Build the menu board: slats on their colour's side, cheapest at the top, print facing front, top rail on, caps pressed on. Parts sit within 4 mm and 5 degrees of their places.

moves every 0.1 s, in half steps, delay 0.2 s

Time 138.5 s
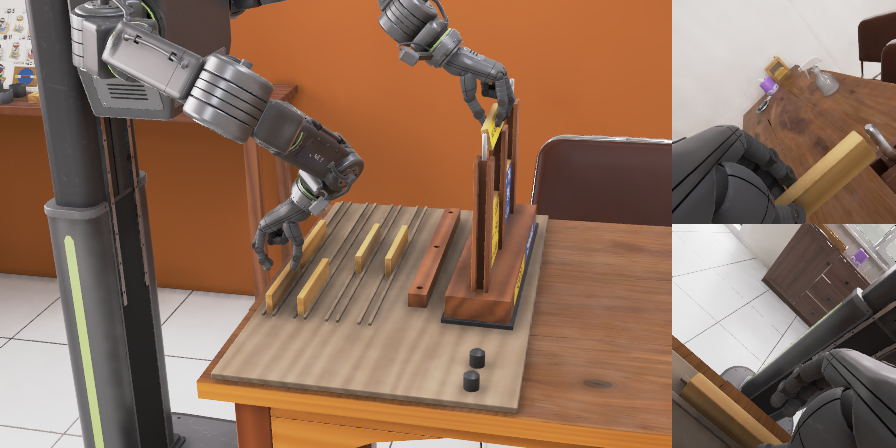C522 R471661606500600501403500526030t513517605i520560606m505561605r491534556l481533550e461577551 L556602602521598494406522527006t512470605i520452605m505452606r491464547l482465543e511550686

hold
hold
hold
L499498504
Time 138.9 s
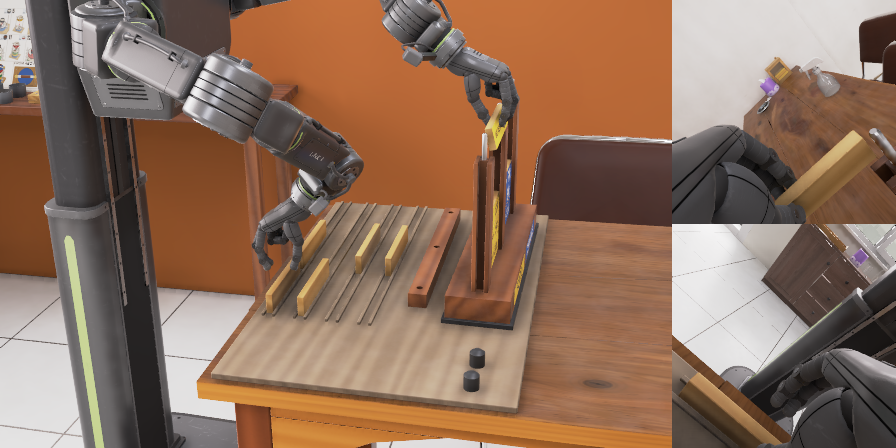C522 R471661606500600500403500526030t513517605i520560606m505561605r491534556l481533550e461577551 L556602601521598494406522527006t512471605i519452605m505452606r491464547l482465543e511551685

R500500503 L500498506
hold
hold
R499498504
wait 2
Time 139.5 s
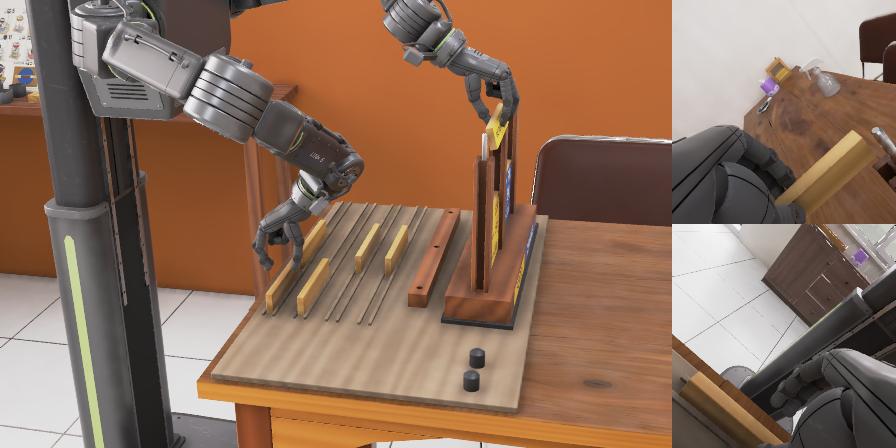C522 R471661606500600501403500526030t513517605i520560606m505561605r491534556l481533550e461577552 L557602602521598494406522527006t512471605i519452605m505452606r491464547l482465543e511551685

hold
R500516500t500504500i500496500m500498500l501499501 L495506503501502499500
R500534500497500500500t500506500i500493500m500495500 L490512502504502498500
R501542499t500506500 L489514503
R500538500t500506500i500493500m500495500 L489512503
R500524500t500505500i500493500m500495500 L488508505
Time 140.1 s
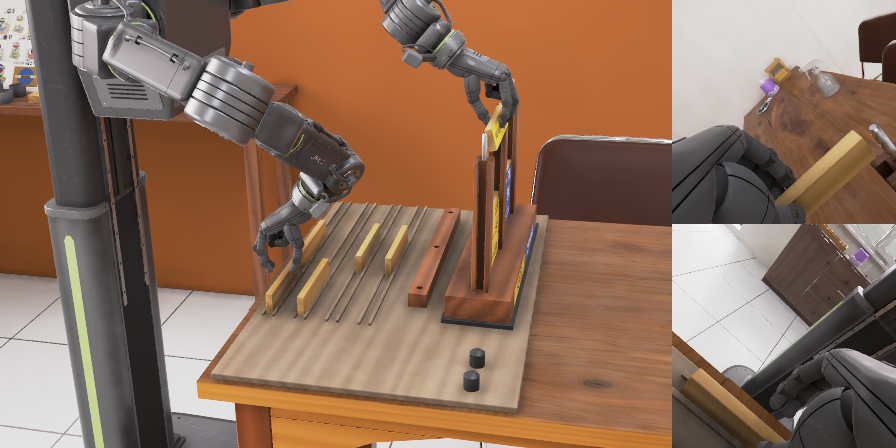C522 R471663606500600500403500526025t513520605i520557606m505559605r491534556l482533550e461579552 L556603602522597495407522528006t512471605i519452605m505452606r491464547l482465543e511551685

Rt500505500i500493500m500495500 L486506506
Rt500505499i499493499m500495500 L485504505
R496500502t500504500i499498499m500495500 L485504505
R496500502t500501500m500495500 L492504503502500507500
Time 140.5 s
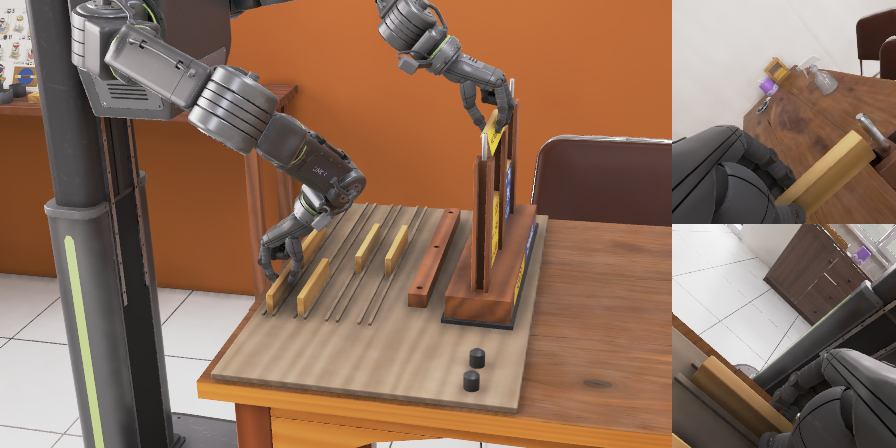C522 R471668606500600499403500526011t513527605i521549606m505553605r491534556l482532550e462582553 L555605602522597496407522528006t512471605i519452605m505452606r491464547l482465543e512551685

R495500503m500495500 L497506503505500515500
Rt500505498i500497499m500499499 L507512501509500526500
R497496503t501513496i499495498m500498498r500500498l500501498 L513518498510500533500
R495472503t502519494i499492498m500495497l501500498e500480494 L514528496509502535500
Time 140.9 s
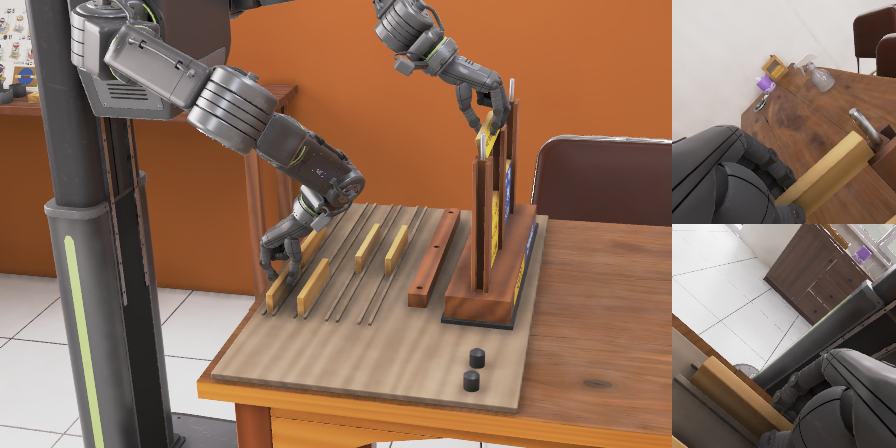C522 R471668606500600499403500526009t513526605i520548606m505548606r491534556l482532550e462582553 L553606602519598497406519529006t512471605i519452605m505452606r491464547l482465543e512552685

R492446503t502519493i498491497m500493496r500500497l501500498e495464488 L513540498507502531500
R485430505i498490496l501500498e492458485 L506560500
R481430507t502517494m499492496r500500498e488458481 L501578501502500510500
R483448507r500500498l500500498 L500590503
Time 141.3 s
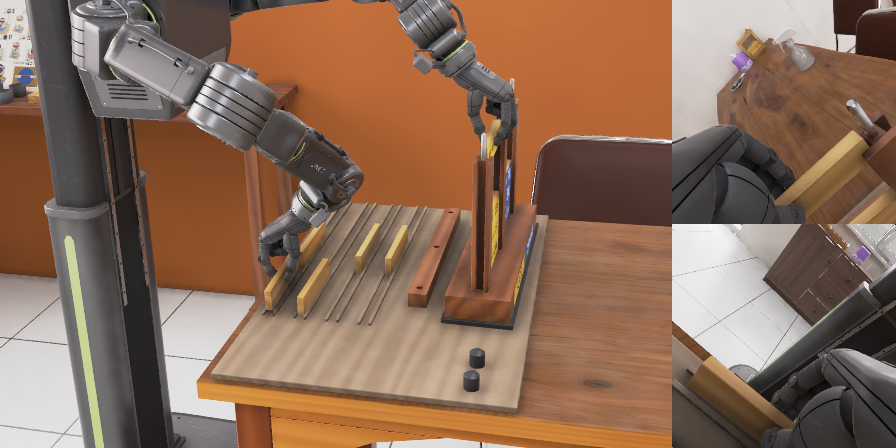C522 R471665606500600499403500526006t513529605i520548606m505548605r491534554l483533549e462580553 L555610602501600502404501530006t512471605i519452605m505452606r491464547l482465543e511556681

L497594503
Rr500500498l500500498 L497580503
L497560503
R497498503r500500498l500501498 L497534503
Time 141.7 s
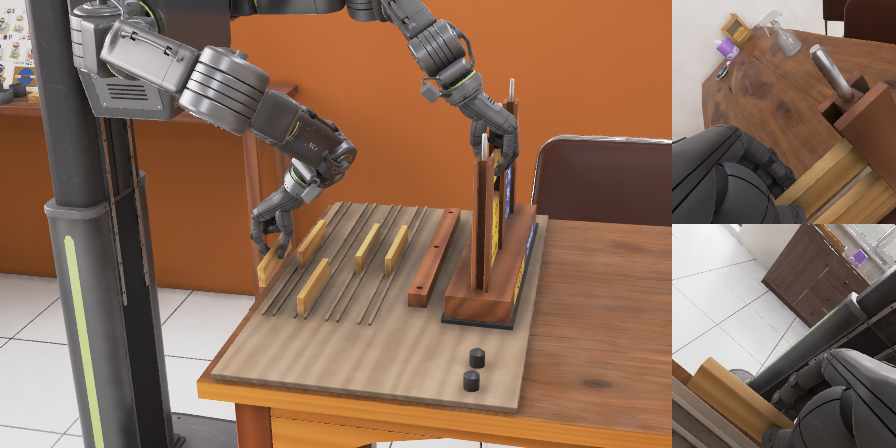C522 R468656607501600499403501526006t513529605i520547605m505548605r492534551l482533546e460574550 L555623602497600503405496530006t512471605i519452605m505452606r491464547l482465543e511564679

L499516504
Rr500501498
hold
hold
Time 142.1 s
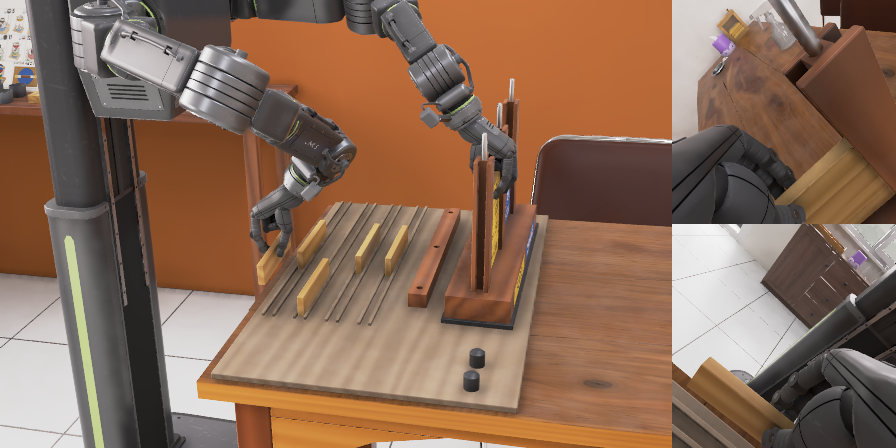C522 R468656607500600499403500526006t513529605i520547605m505548605r492534549l482534544e460574550 L555631602497600503405496530006t512471605i519452605m505452606r491464547l482465543e511568678

hold
R501492501500512500500r500501499l500501499 L497498503t500491498i500504499m500505498
R504486501500524497500 L497496503t500499500i500500501m500501500
R507478501500536497500 Lt500501500i500499500m500499500
R509472502500542497500 Lt500501500i499498500m500498500
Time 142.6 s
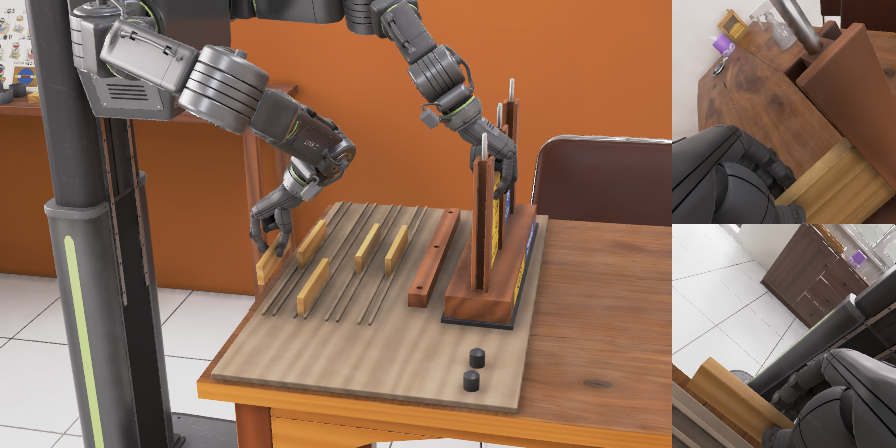C522 R468656607500600499404500527006t513529605i520547605m505548605r492535548l482534544e460574550 L555631602497600503405496530007t512471605i519452605m505452606r491464547l482465543e511568678

R510470501501548496500 Lt500502499i500498499m500498499
R511468502500550494500 L497492503t500502500i500497500m500497500
R517466502500552494500e463478472 L496466504500502500500t500507500i500492500m500491500r500500501l500501503
R519464503501552496500 L489442506500506500500t500509500i500491500m500490500r500502505
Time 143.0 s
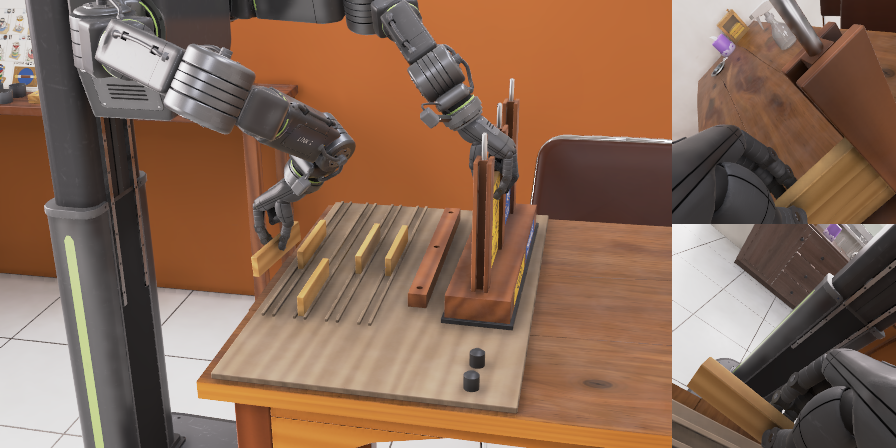C522 R470652607502600499412502547006t513529605i520547605m505548605r492535547l482535543e455572546 L555631602497600503405496530011t512473605i519450605m505450606r491464547l482465543e511568678

R521464503501552496500 L472438513499520501500i501493500r500501504l500502505
R524464503501550496500 L453452523499534501500t501504500l500501503
R527464503501550496500 L440466532499544501500r500500502e521470572
R531464504502550494500 L434476538499550501500l501500501e520476577
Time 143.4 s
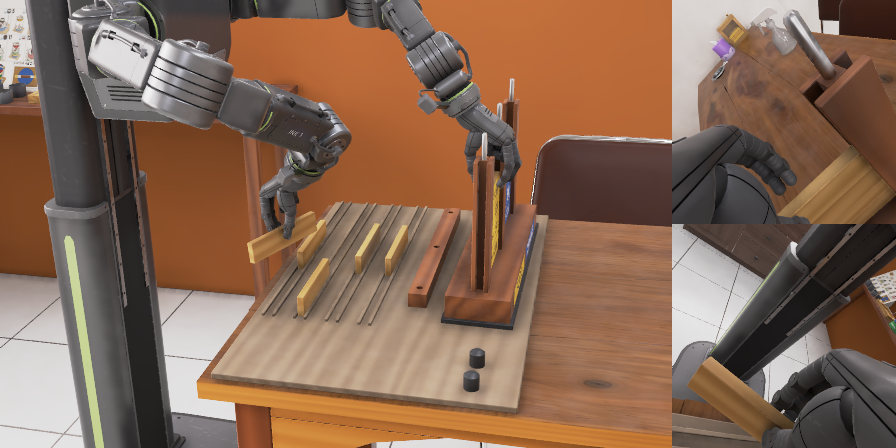C522 R473647607504600498428504570006t513529605i520547605m505548605r492535547l482535543e449569542 L554625602497600503406496533028t512481605i519441605m505440606r492466551l482467546e512565681

R533462505502552494500 L433484542499552501500r500500502l501500501e516476581
R534462504502550494500 L432490546497554503500l501500501
R536462502502550494500 L434494551497554503500r500500502l500500501
R537462504502550494500 L435496552497554503500l500500502
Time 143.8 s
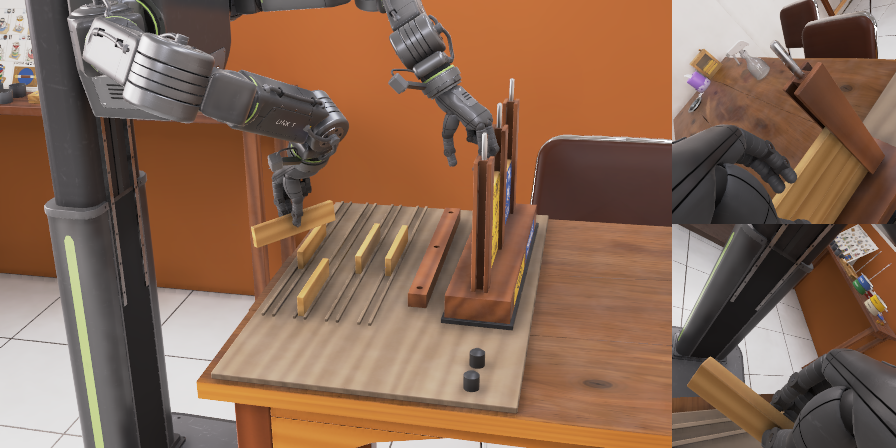C522 R477641607506600498450505587006t513529605i520547605m505548605r492535547l482535543e444567539 L545620607498600503417496555031t513483605i520440605m505439606r492466553l482467548e515560693

R540462503502552494500 L436500553497552503500
R541460505504552493500 L437502556499552501500r500501501
R543460503505550494500e486480495 L438506557499552501500
R543460503505550494500e491476498 L438508557499554501500e496504571
